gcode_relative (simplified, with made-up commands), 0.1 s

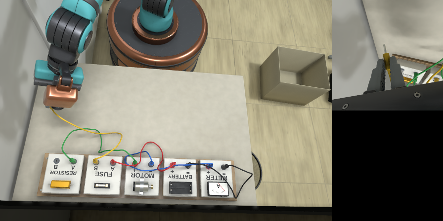R 821 -29 117, 56 -13 -82, -44 79 -43, 10. Camera 983 293 789, -38 -3 -92, -37 92 12

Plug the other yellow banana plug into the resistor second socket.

G91 G1 X18.3 Y10.2 Z0.6 A6.7 B-5.4 C-3.7 S0.5
